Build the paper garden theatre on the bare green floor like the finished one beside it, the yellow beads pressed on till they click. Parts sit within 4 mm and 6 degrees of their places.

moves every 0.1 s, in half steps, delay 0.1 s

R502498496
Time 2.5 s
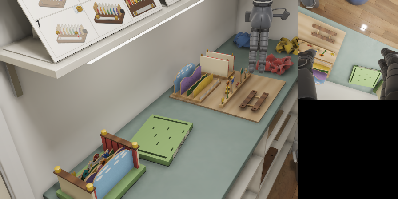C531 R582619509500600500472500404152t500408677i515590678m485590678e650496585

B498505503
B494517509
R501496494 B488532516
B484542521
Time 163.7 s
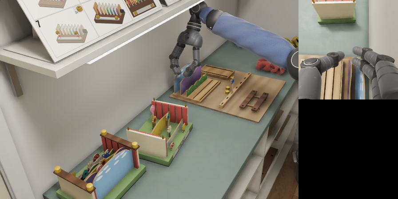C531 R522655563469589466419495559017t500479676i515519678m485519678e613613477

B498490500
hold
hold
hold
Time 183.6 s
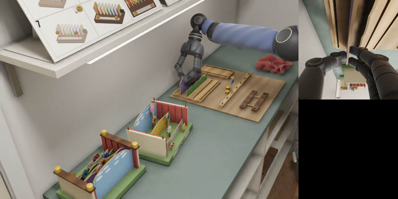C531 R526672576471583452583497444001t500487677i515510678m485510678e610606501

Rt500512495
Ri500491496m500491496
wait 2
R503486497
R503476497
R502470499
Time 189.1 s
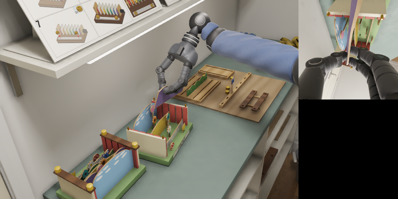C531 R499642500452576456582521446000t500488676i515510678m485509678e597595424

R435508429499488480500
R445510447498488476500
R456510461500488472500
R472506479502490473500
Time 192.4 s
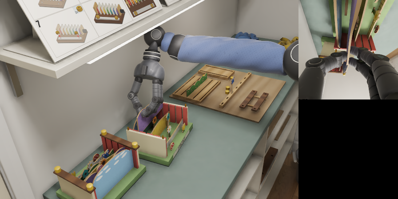C531 R481652485479583448591497459000t500488676i515510678m485509678e596594445

hold
hold
R505496496
hold
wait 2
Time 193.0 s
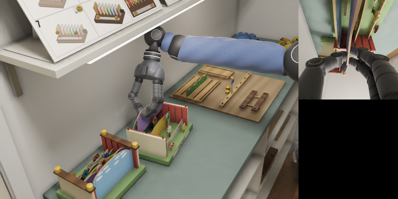C531 R481653485479583449591498459000t500488676i515510678m485509678e596594444

R503500497t500508497i500492497m500493497
R503506497500502500500t500507498i500493497m500494498
R505512496503508507500t500506498i500494497m500495498
R507514497508514519500t500505498i500494498
R508516494511518527500i500495498
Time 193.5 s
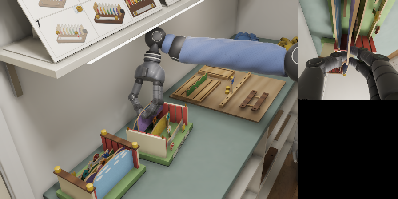C531 R481655485476583450590499457000t500487677i515510678m485509678e598596443

R509514495513520528500t500505498m500496498
R509514495515522529500t500505498
R509516495514522530500i500496498m500497499
R506516495514522530500
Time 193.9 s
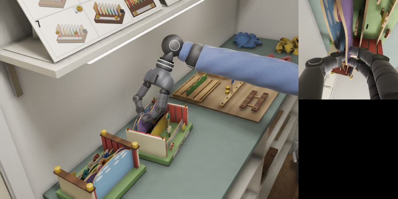C531 R482659484452580464580523444001t500486677i515510678m485509677e614614431

R505516496513522528500e595576488
R506518495514522530500
R506516495513520528500
R506510498509514521500i500496499m500497499
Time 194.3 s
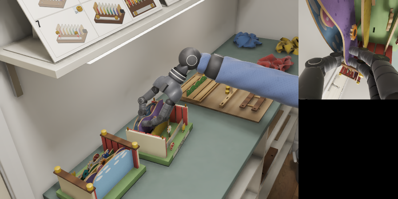C531 R482662484433572480565543437003t500485678i515510677m485510677e634629428

R503504497i500497499
R502504499
R500504500
R500502500
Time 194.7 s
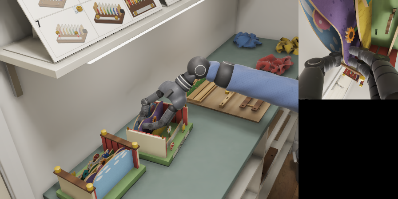C531 R483664484428568484560548436004t500483678i515510677m485510677e638631427

R502500499t500507498i500497500m500498500
Rt500502499i500499500m500499500
Rt500499500i500501500m500501500
Rt500498500i500502500m500502500
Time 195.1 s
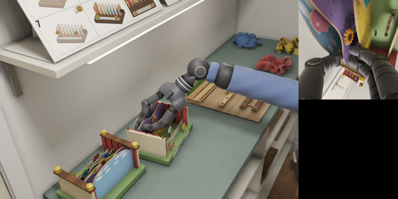C531 R483665484428568484559548435005t500483679i515511678m485510678e638632428

Rt500497500i500504500m500504500
Rt500496499i500505500m500505500
Ri500507500m500506500
Rt500497498i500505500
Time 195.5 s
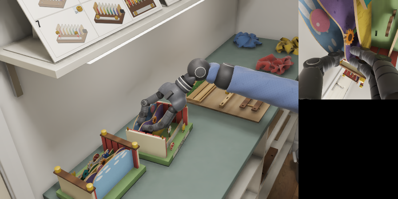C531 R483665484428568485559548435011t500480678i515514678m485514677e638632428

R502496499
Rt500499499i500502501
Rt500500499i500502501
Rm500501501
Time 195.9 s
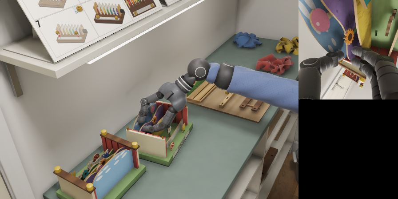C531 R482665484428567485559549435017t500478676i515517677m485518678e638632428

hold
Rt500501501i500503502
Ri500503501
R503494497
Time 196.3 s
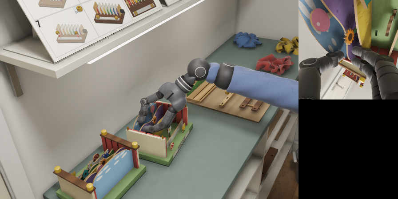C531 R482665484428567485559548435017t500479676i515518678m485519678e638632428

R509482495i500503501
R515466493
R520454499499500496500i500500501e482488487
R523450512498498491500i500499499e464478493
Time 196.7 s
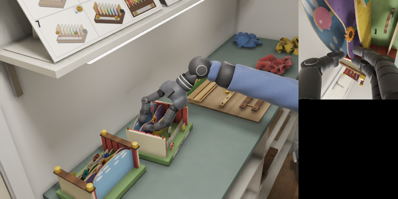C531 R484662483428568485559548435018t500479677i515520679m485519678e639632426

R525456541498498478500e443466518
R531466570499496470500
R541474595503498469500
R554486603509500470500
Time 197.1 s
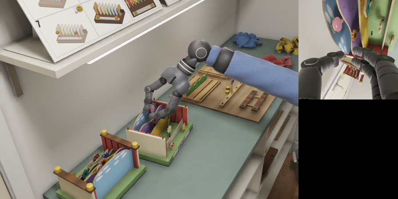C531 R489654491437576483565540436017t500480677i515519678m485519678e629626427

R562494609513500472500
R562502609513500472500
R559514609513500472500
R555520607513502469500
